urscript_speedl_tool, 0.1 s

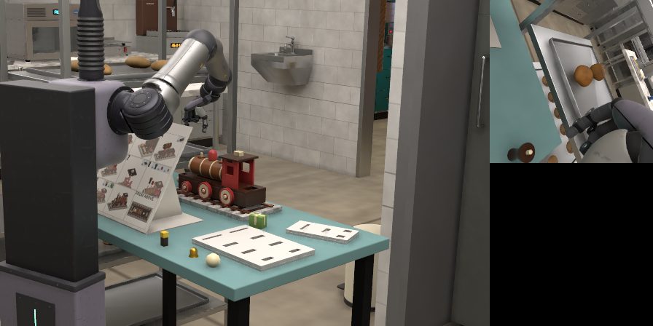R -144 425 2336, 8 99 13, -88 0 48, 29, tips 12 11 104, 13 68 105, 5 36 62, -9 34 55. Base. Camera 615, 1 22 97, 100 -2 0

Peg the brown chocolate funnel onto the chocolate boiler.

speedl(in_tool([-0.021, 0.086, 0.212, 0.10, -0.17, 0.27]), a=5)
rq_move(163)
set_thumb([0.000, 0.000, 0.000])
set_index([0.000, 0.000, 0.000])
set_middle([0.000, 0.000, 0.000])
set_ring([0.000, 0.000, 0.000])
set_base([0.000, 0.000, 0.00])
